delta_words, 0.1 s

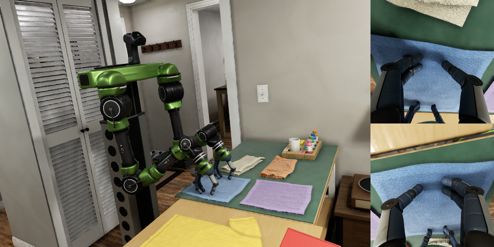R 27 598 1217, 0 100 0, -80 0 60, 36, tips 0 -27 145, 12 26 147, -12 26 147. L 128 596 1356, 0 100 0, 83 0 -56, 36, tips 0 27 146, 12 -26 147, -12 -26 147. Base. Camera 1437, -3 22 98, 99 12 0

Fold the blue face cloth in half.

R down 2 tipaway 0 open 1t500500501i500500500m500500499 L down 1 away 1 close 1t500500500i500500500m500500500
